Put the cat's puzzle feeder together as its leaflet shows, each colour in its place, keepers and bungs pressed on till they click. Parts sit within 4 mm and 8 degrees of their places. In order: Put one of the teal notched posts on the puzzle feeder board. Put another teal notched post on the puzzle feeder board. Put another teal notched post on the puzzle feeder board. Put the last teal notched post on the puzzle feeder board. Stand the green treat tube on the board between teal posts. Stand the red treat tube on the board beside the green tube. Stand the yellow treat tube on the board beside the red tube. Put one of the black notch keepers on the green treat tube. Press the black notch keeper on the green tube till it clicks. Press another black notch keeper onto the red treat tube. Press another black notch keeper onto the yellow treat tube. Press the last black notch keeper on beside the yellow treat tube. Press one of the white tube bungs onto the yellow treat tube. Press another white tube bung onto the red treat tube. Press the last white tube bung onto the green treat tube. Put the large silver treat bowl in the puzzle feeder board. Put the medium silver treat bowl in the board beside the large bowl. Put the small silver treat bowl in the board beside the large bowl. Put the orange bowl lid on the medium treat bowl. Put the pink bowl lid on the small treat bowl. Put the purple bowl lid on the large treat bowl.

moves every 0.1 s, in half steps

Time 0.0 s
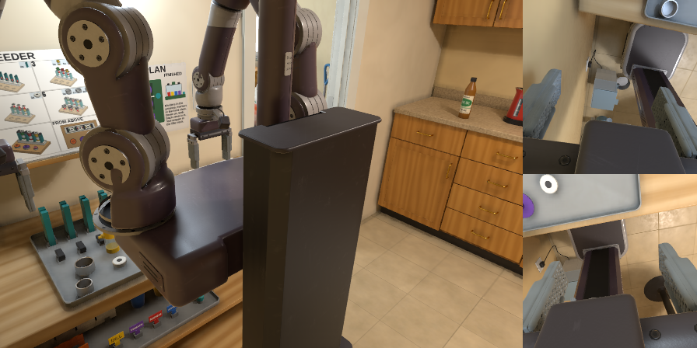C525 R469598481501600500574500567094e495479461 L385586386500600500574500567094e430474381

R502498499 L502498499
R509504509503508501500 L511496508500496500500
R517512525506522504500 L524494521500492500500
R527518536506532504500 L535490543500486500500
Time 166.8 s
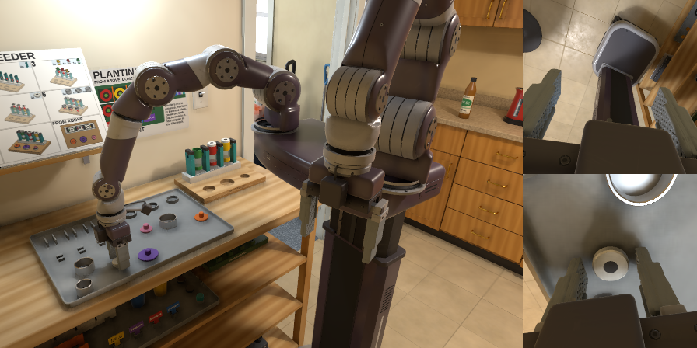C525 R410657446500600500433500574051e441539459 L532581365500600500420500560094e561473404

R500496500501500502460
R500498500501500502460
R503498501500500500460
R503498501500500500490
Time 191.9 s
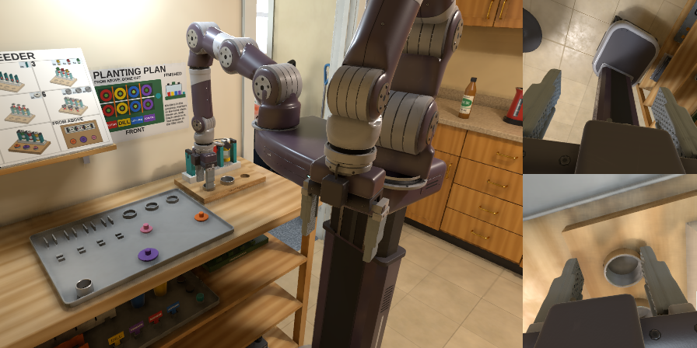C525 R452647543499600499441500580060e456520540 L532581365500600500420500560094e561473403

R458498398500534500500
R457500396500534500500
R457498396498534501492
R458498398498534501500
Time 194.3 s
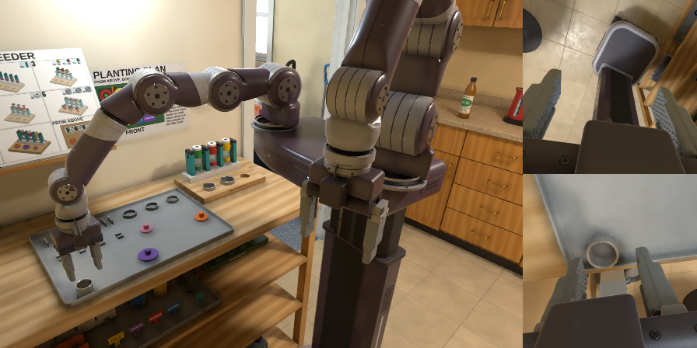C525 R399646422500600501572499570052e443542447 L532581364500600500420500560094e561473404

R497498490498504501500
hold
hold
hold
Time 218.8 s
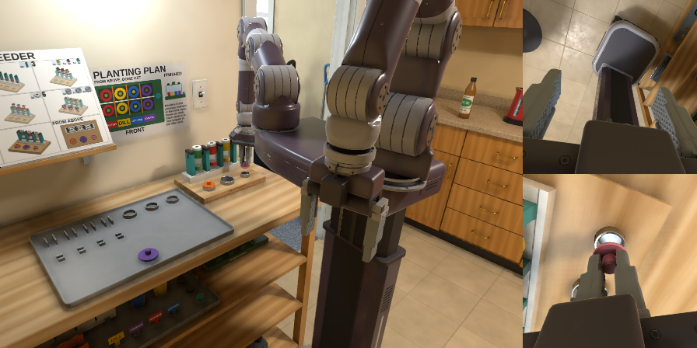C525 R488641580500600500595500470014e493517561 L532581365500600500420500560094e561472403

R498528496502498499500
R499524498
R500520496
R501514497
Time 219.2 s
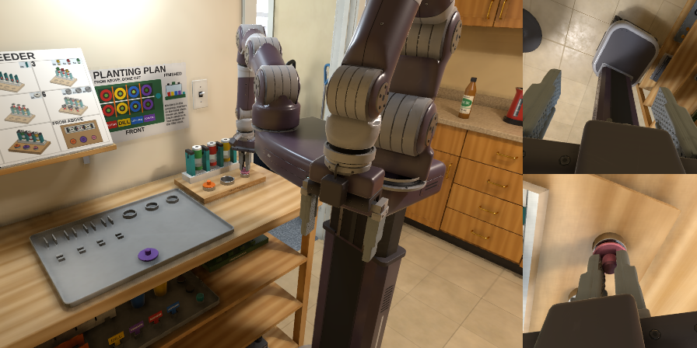C525 R488647580500600500596500471014e492523562 L532581365500600500420500560094e561472403

R501506497
hold
hold
R501500497500500500518
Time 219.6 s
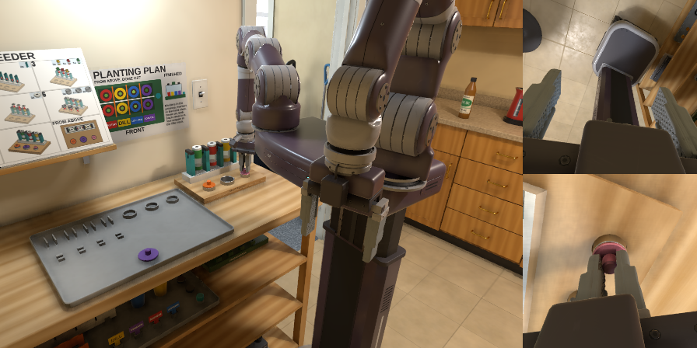C525 R488648580500600500596500471014e492523562 L532581365500600500420500560094e561472403

hold
hold
hold
R499496498
R498478496
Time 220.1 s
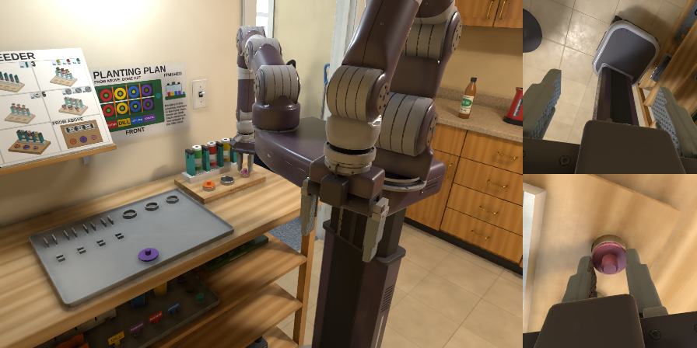C525 R488648580500600500596500471032e492524562 L532581365500600500420500560094e561472403

R495458489
R483464462
R466484428
R453498405
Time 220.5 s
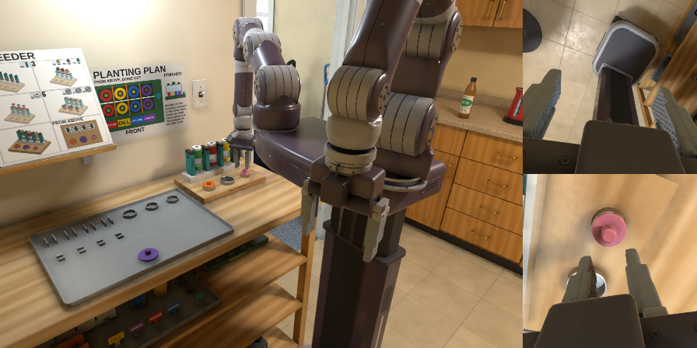C525 R484642573500600501596500471032e489517559 L532581365500600500420500560094e561473403

R446502397
R448504396
R449502394
R450502395
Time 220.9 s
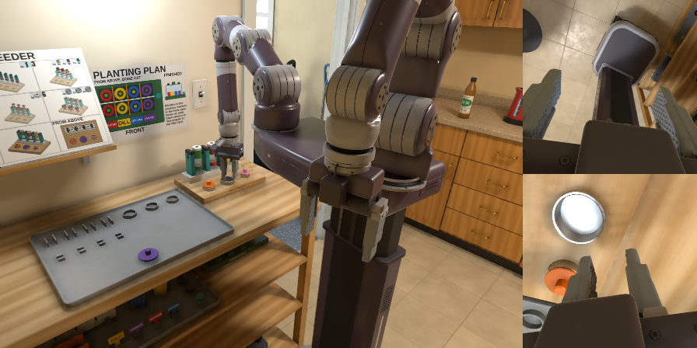C525 R473643551501600501596500471032e473516550 L532581365500600500420500560094e561472403

R450502395
R450504395
R449504394
R448504396
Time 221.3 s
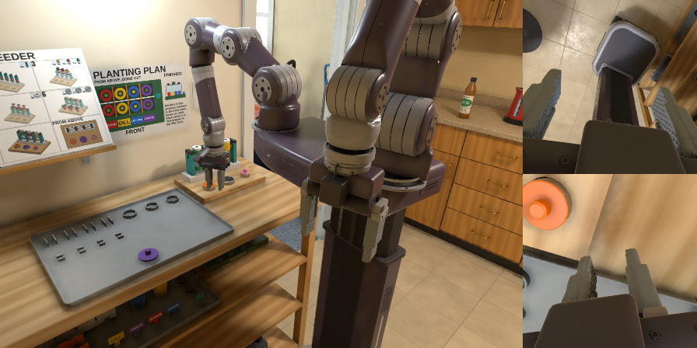C525 R463644530501600501596499471032e455518535 L532581365500600500420500560094e561472403

R447502394
R450502395
R450502395
R450502395
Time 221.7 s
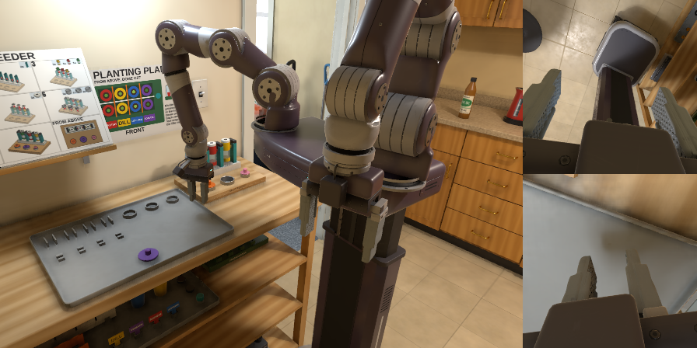C525 R452645508501600502596500470032e442518510 L532581365500600500420500560094e561472403

R448502396496500502500
R448504396
R448504396
R450502395
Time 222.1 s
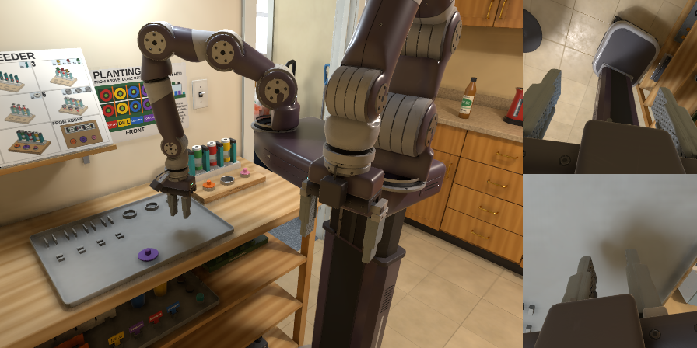C525 R441646486501600501596500470032e438519485 L532581365500600500420500560094e561472403

R448502396
R457502414
R464500433
R467500443498500501500e496504457 Le499500498
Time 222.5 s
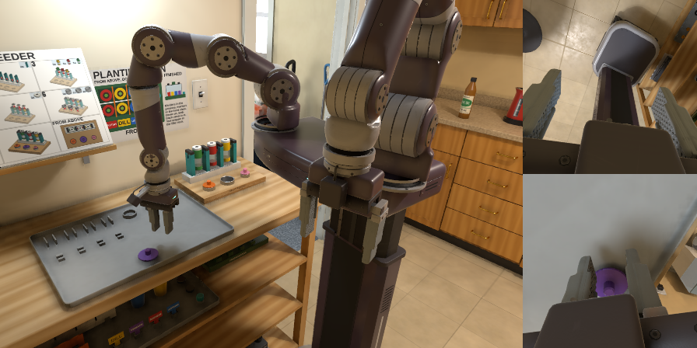C525 R433646468501600501596500470032e439520470 L532581364500600500420500560094e561472403

R471500445e498506461 Le499502498
R471500445e505508462
R472498449e509510464
R485498470e504508482
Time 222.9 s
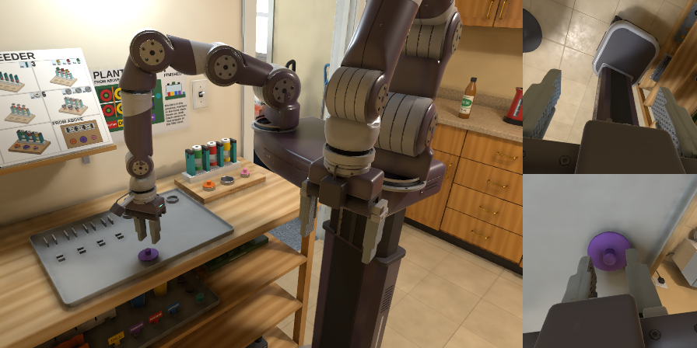C525 R427647458501600501596499471032e440521462 L532581365500600500420500560094e561473404

R496498488e502500495
Re500500500
hold
R501500502
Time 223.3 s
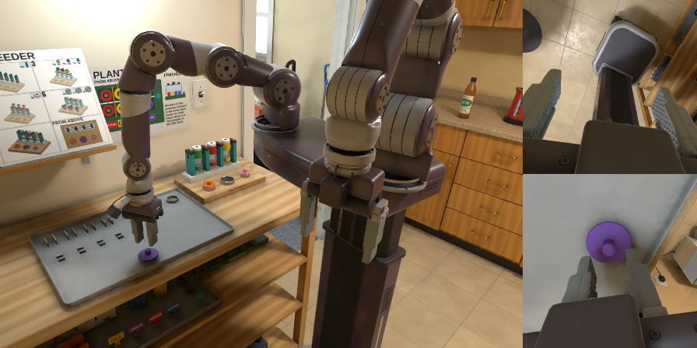C525 R426647455501600501596500470032e440522461 L532581365500600500420500560094e561473404

R501516502498500501500
R502532504
R502536504
R501532502499502503500
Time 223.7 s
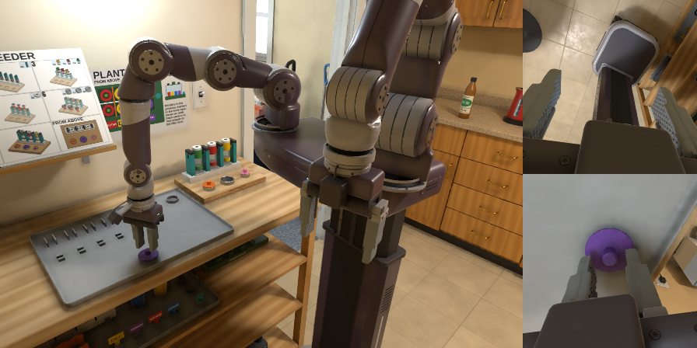C525 R426652456501600500596499470032e439527461 L532581365500600500420500560094e561473404

R501520502
R503508501
R503500501
hold
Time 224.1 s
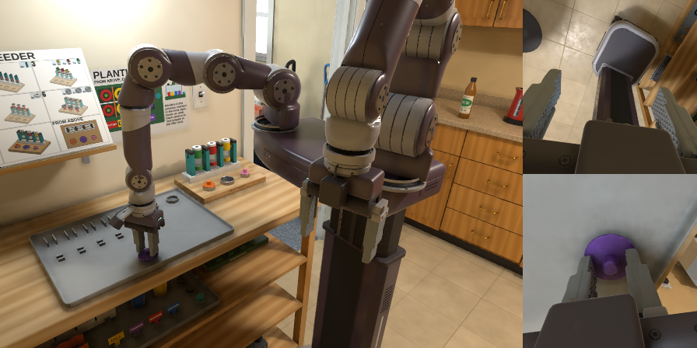C525 R426655456500600500595500470032e438530461 L532581365500600500420500560094e561473404

R503498501500500500468
hold
hold
hold
R501496502
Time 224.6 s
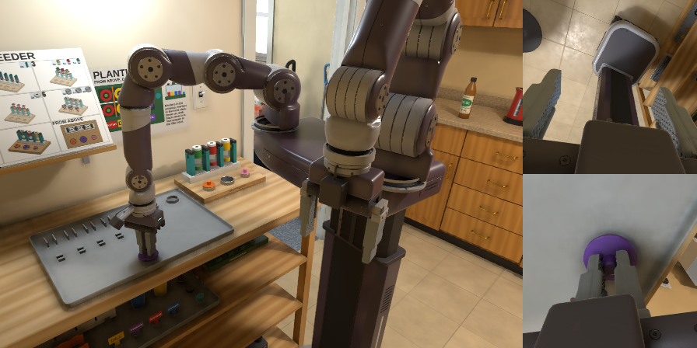C525 R426655456500600500595500470014e438530461 L532581365500600500420500560094e561473404

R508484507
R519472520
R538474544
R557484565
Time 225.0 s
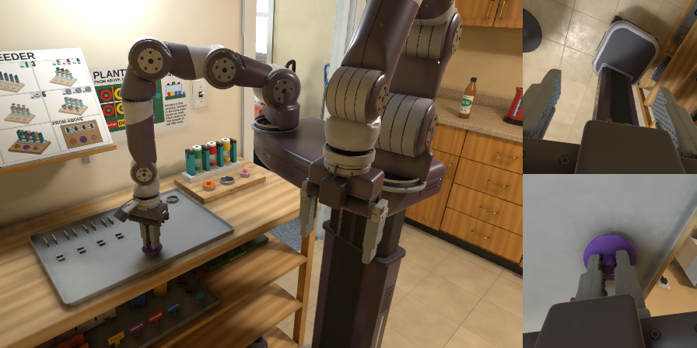C525 R430651460499600500595501470014e439525463 L532581365500600500420500560094e561473404

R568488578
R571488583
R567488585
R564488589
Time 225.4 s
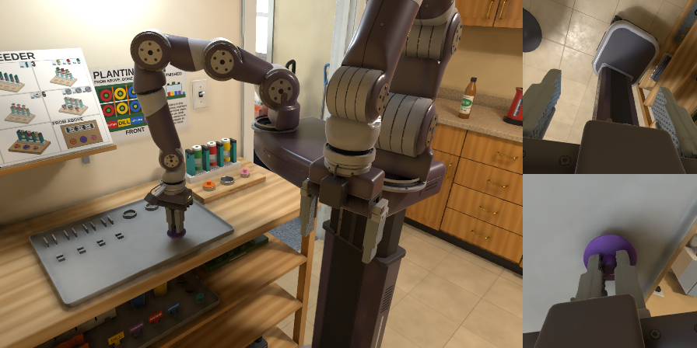C525 R442649475499600499595500470014e437523477 L532581365500600500420500560094e561473404

R560488593
R556490595e497504611 Le500502500
R551490598504500498500e508504619
R546490602e524496629
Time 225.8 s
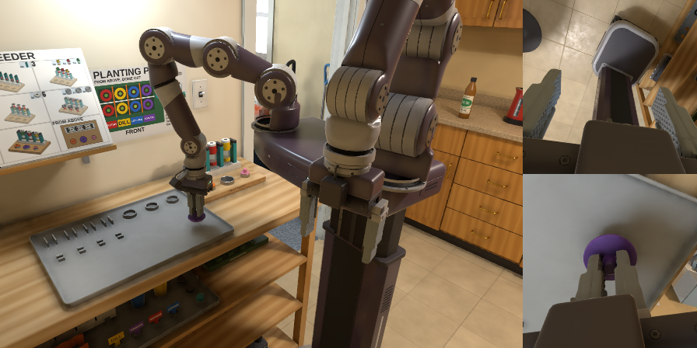C525 R455647496500600498595500470014e437523501 L532581365500600500420500560094e561473404

R543490604e542494633
R542490602e556488631
R538488604e568484618
R533488606e575482606
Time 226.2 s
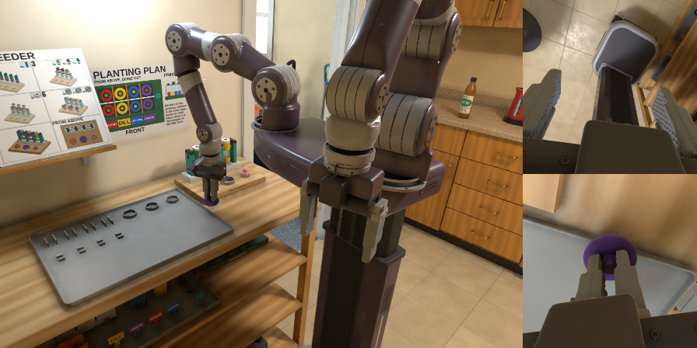C525 R463645518499600498595500470014e448520529 L532581365500600500420500560094e561473404

R527490607
R522490607
R518490607
R516490604
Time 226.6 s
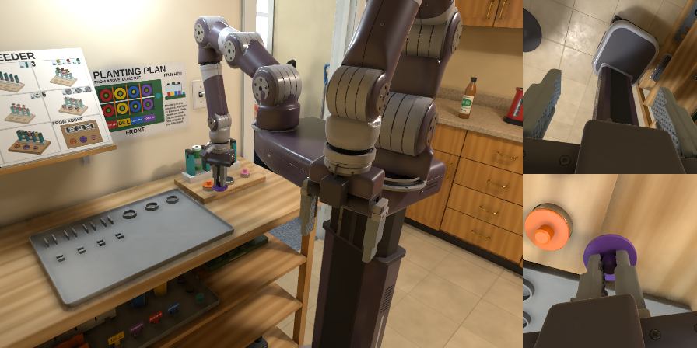C525 R468643540499600499595500470014e465516546 L532581365500600500420500560094e561473404

R515490602
R512490597
R511492580
R505494555
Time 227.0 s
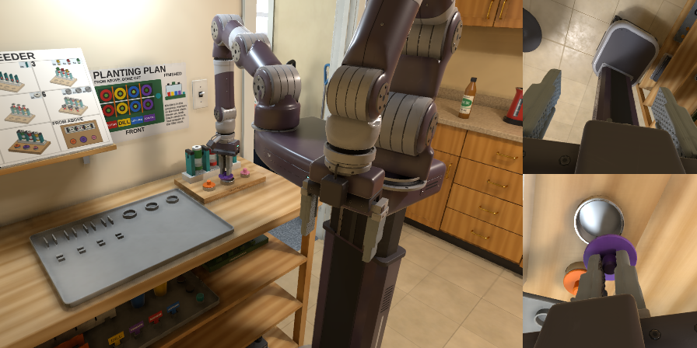C525 R471642559500600499595500470014e475515553 L532581365500600500420500560094e561473404

R503494541
R501494524
hold
hold
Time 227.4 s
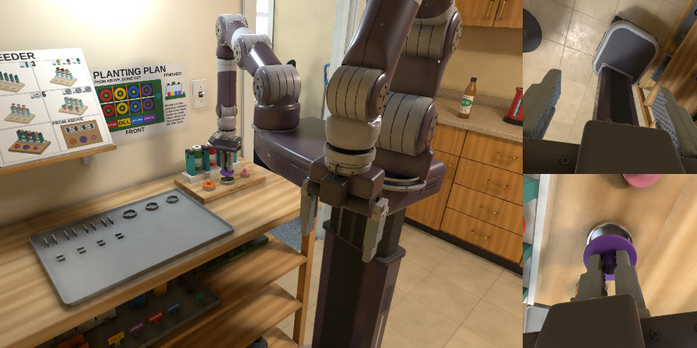C525 R471641565500600499595500470014e478515554 L532581365500600500420500560094e561473404

hold
R502516499500498500500
R502532499
R501534497
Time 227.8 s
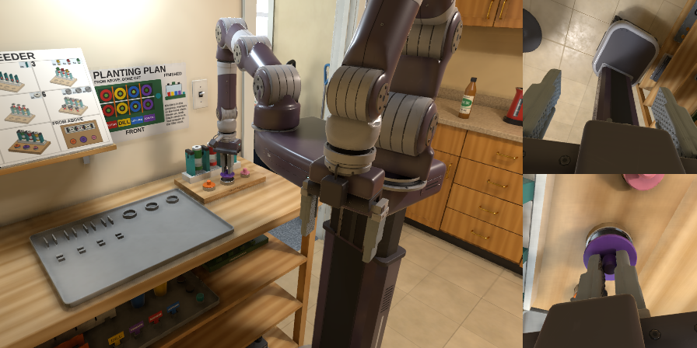C525 R472645566500600499596500470014e477519555 L532581365500600500420500560094e561473404

R501524497
R501514497
hold
hold
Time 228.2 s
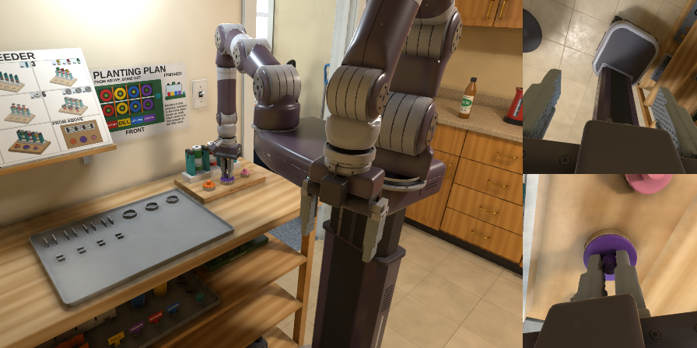C525 R471648566500600499596500470014e477522556 L532581365500600500420500560094e561473404

hold
R501498497498500501518
hold
hold
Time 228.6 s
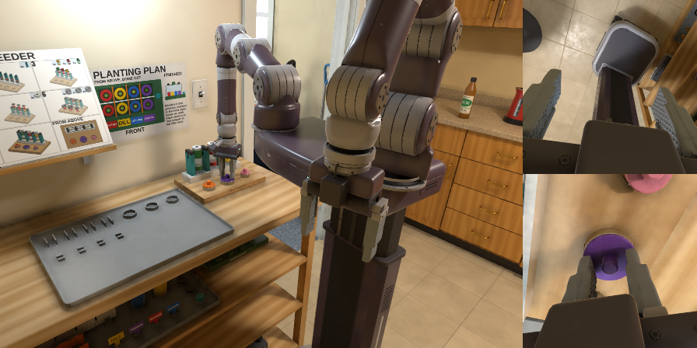C525 R471648565500600498596500471032e477522556 L532581365500600500420500560094e561473404

R501482497
R501460493
R501446470
R499446440
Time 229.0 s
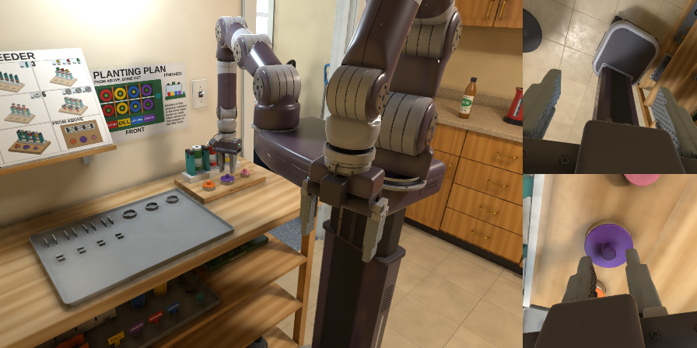C525 R471643565499600499595500470032e477515554 L532581365500600500420500560094e561473404

R498448416
R498448403500500500500
R500448397
R501448399499500503540
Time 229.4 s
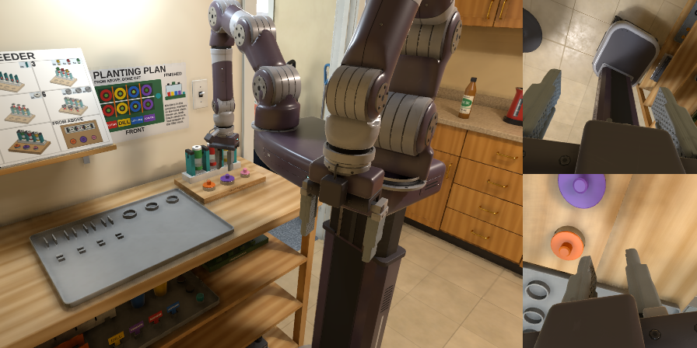C525 R471631545500600500596500470032e474504540 L532581365500600500420501560094e561473404

R500448402496500502540
R500450402498500501540
R500458415497500499513
R501468435
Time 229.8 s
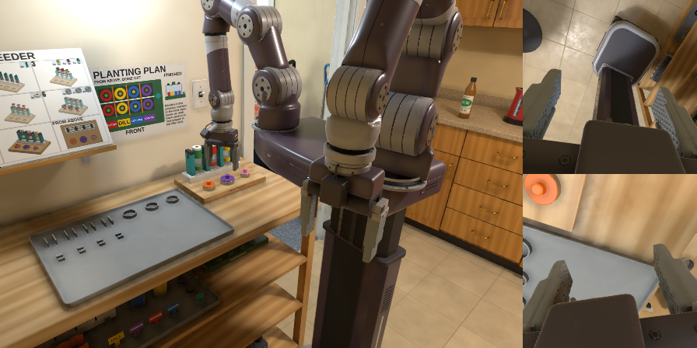C525 R471621527500600500596500470084e472493525 L532581365500600500420500560094e561473404

R501480462
R501492484e556498441
Re556506452
Re556506452
